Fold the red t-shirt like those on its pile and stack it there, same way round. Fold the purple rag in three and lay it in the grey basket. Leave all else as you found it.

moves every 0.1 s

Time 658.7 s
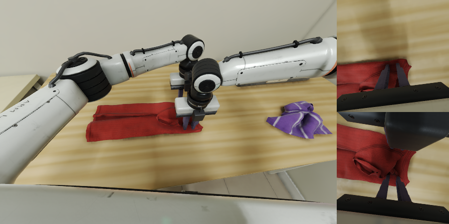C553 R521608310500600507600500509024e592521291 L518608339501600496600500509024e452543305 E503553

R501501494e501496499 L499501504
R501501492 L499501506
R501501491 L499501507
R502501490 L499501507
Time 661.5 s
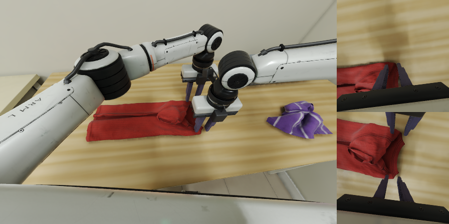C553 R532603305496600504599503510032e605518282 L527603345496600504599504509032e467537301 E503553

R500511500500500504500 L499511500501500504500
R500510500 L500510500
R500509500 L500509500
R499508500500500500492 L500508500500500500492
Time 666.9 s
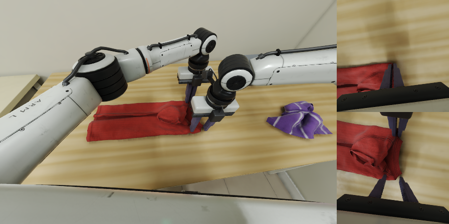C553 R530605307492600504599507510047e605521283 L524605345497600501599503510006e463539302 E503553

R500509501
R501509500
R500509500500500500490
Re498499501
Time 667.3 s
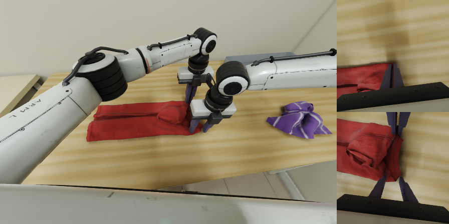C553 R530609307492600504599507510045e605523284 L524605345497600501599503510006e463539302 E503553

R499502499500500500490
R499501499500500500490
R499501499500500500490
R499501499500500500490
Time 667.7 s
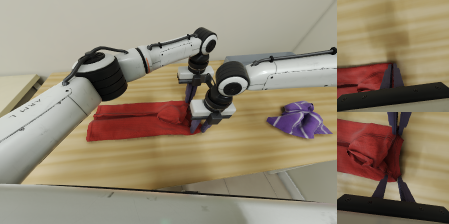C553 R529609307492600505599508510033e605522284 L524605345497600501599503510006e463539302 E503553

R499501499
R499501500500500499490
R499501500499500499490
R499502499499500499491
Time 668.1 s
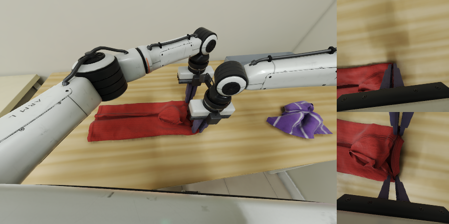C553 R529608307492600504599507510009e604522284 L524605345497600501599503510006e464539303 E503553

R499501499500500500491
hold
R500502500500500500495
hold
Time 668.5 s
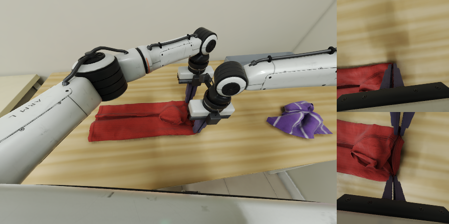C553 R528608307492600505599507510004e604522284 L524605345497600501599503510006e464539303 E503553

hold
hold
R499494499499500498500 L499496500499500499500
R498487499499500497500 L498492500498500499500
R495483500500500497500 L496489501498500498500
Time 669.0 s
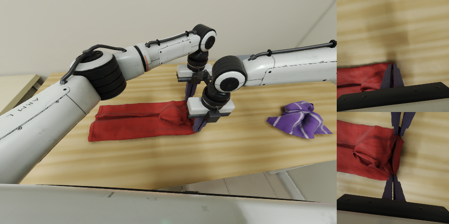C553 R528605306495600504599505510004e602520285 L523603345498600500600502509006e463538303 E503553

R494483499501500497500 L496488501498500498500
R492483499501500497500 L494488501498500498500
R491483499500501497500 L493488500498500499500
R489483500500502498500e492494504 L491486501499501499500e491490503
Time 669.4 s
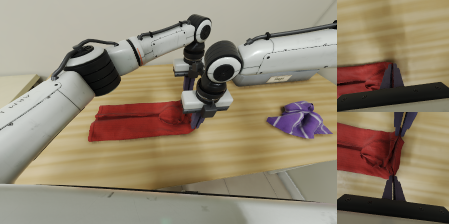C553 R524597306499600505600500509004e597515287 L520597345500600497600500509006e460537304 E503553

R486483500500503500500e486488504 L490485501500503500500
R483484500499503500500 L488484501500504500500
R481484501500504500500 L486484501500504500500
R479485502500504500500 L485485502500504500500
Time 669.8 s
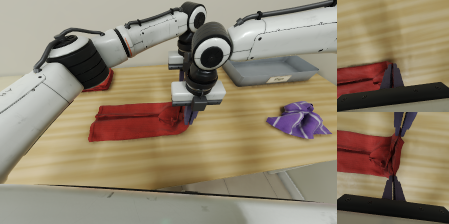C553 R516590306500600505600500503004e590511289 L515591346500600497600500504006e454533305 E503553

R479486502500504500500 L485484502500504500500
R477486501500504500500 L483486501499504500500
R477487501500504500500 L482488501499504500500
R476488502500505500500 L481488501500504500500
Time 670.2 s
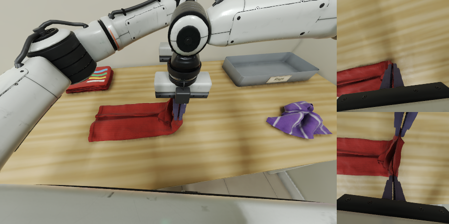C553 R506584307501600505600500497004e581508292 L507584346500600496600500497006e448530306 E503553

R474489502500505501500 L481488502500505500500
R472490502500504501500e473492502 L479489502500505500500
R474491501500504500500 L480491501500504500500
R484494501 L487495500
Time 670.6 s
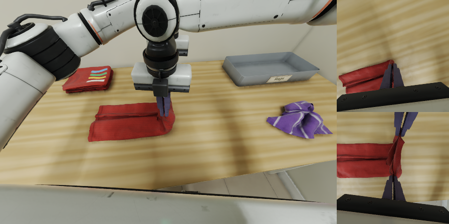C553 R495580308501600505600499491004e569504293 L499580347500600497600499491006e440528306 E503553

R495498500 L496498500
hold
hold
R500500500500501500500
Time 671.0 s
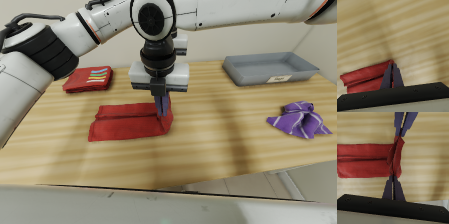C553 R495579308500600505600500491004e568504293 L498579347500600496600499491006e439528306 E503553

hold
R500500500
hold
hold
B500500507
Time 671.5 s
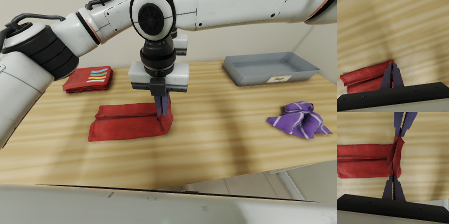C553 R495579308500600505600500490004e568504293 L498579347500600496600500491006e439528307 E503553

B500500521
R499500500 B500500537
L498500500 B500500550
R499500500 L498500500 B500500560
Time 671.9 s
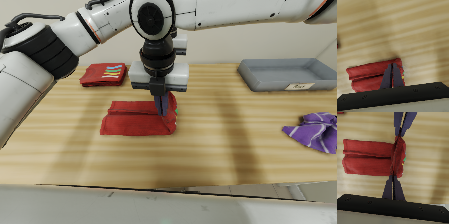C553 R494579308500600505600500490004e570504291 L498579347500600497600500491006e441528308 E503553

B500500567
B500500569
R499500500500499500500 L500500500 B500500568
B500500563
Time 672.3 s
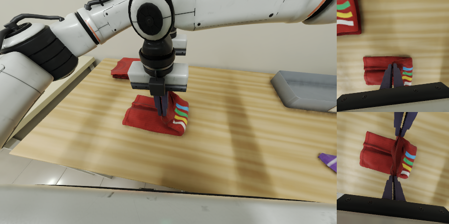C553 R494579308501600505600500491004e570504291 L498580347500600497600499491006e441528308 E503553

B500500554
B500500541
R501500500 L501500500 B500500527
B500500512
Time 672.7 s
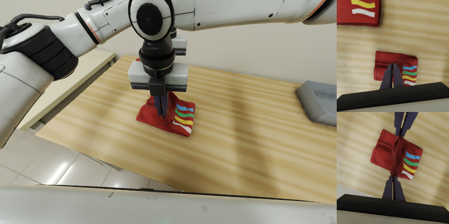C553 R494579308501600505600500491004e568504293 L498580347501600496600499491006e439528307 E503553

R502500500 L502500500500501501500
hold
hold
hold
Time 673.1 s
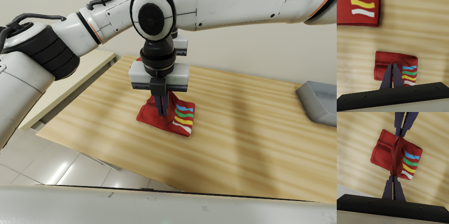C553 R495579308500600505600500491004e568504293 L498580347500600496600500490006e439528306 E503553

L500500500
hold
R496502503500501500500 L498502502500501500500
R490506507500503500500 L495506506500503500500
R486509509500505500500 L493509509500505500500
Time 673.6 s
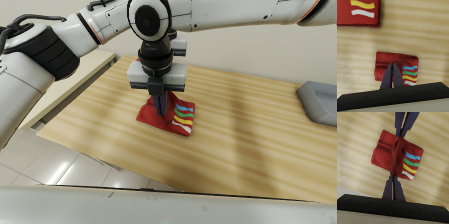C553 R493580309501600505599500489004e566505294 L498580348500600496599500489006e439529307 E503553

R486510510501505500500 L493510510500505500500
R486511509501505500500 L493510509500505500500
R486511508500505500500 L493511508500505500500
R487512508500505500500 L492512507501504500500
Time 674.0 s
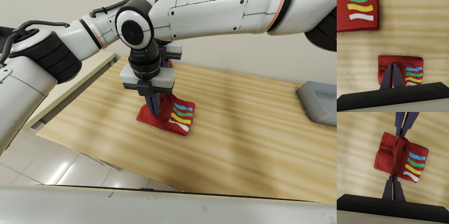C553 R487585313502600505598499481004e558508295 L495585352499600496598500481006e439531307 E503553

R487513509501504501500 L491513507501504500500
R486514508501503501500 L491514507500504500500
R486514507500504500500 L492515507500503500500
R488514507500504500500 L492515506500503500500
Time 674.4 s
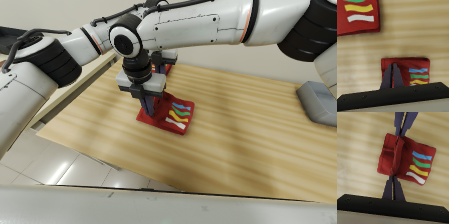C553 R481591317502600505597499474004e551512296 L491591355499600496597500475006e437534307 E503553

R490515506500504500500 L492514505500504500500
R492514505501503501500 L494513504500504500500
R493513503501502501500e492504500 L495513503
R494512502 L495513502501501500500
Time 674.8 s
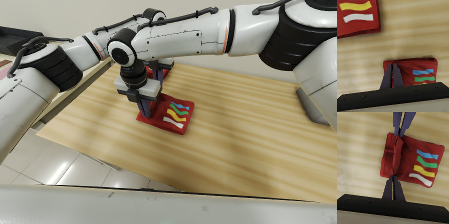C553 R477598319502600505595500470004e547516297 L488598357499600496595500470006e435537307 E503553

R495511502500501500500 L496512502501501500500
R496511501500502500500 L497511502500502500500
R497511501500502500500 L497511501
R499508501 L498508501500501500500
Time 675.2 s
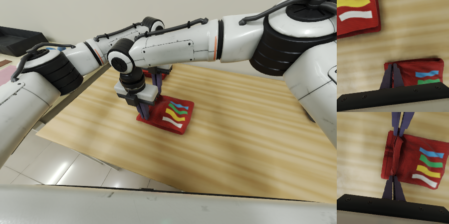C553 R475603320502600505595500468004e544519297 L486603357499600496595500468006e434540306 E503553

hold
hold
R500500499
hold
R499500500500501500510 L500500500500500500505
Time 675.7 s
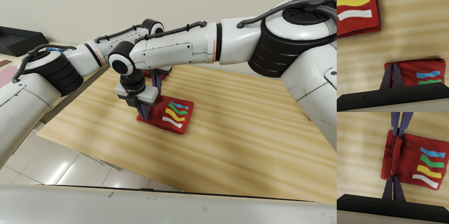C553 R475603320502600505595500468004e544519297 L486603358499600496595500467006e434540306 E503553

R499501500500501500507 L499501500
R498502500500500500518 L499501501500500500516
R498502501 L498502501
R496501502 L496502501
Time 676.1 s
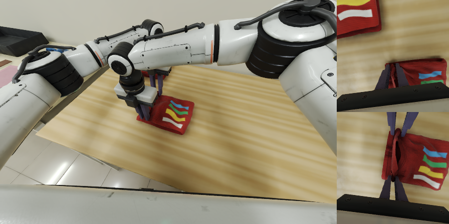C553 R474604320502600505594500467011e544520297 L485604358499600496594500467022e434540306 E503553

R494501502500500501500 L494501502501500501500
R492501502500500502500 L493501502501500502500
R490501503501500503500 L491501503501500502500
R488501504501500503500 L490501503501500502500
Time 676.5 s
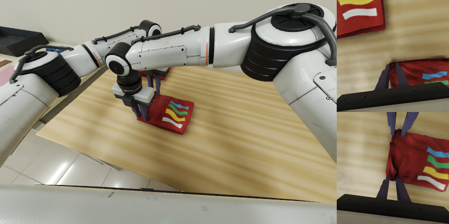C553 R470604321499600506594503467022e542521297 L482604359496600498594503467022e432540306 E503553

R488501504501500502500 L489501504501500502500
R489501504501500502500 L489501504501500503500
R489500503501500502500 L490500503e498495501
R491498503501500502500 L492498502500500502500
